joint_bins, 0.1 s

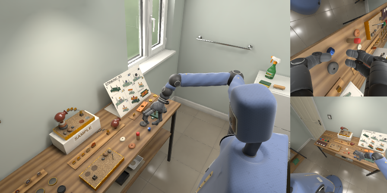R joints 86 78 -84 124 -59 16 83, 634 -313 69, 17 57 -80, 47 67 58, 38, tips 0 -31 159, 15 29 160, -15 29 160. Torso joints 567. Base. Camera 120 515 995, 45 -68 -58, -83 -55 0

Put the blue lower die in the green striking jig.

137 117 121 126 112 124 113 63 128 128 128 128 128 128 128 128 128 129 128 128 128
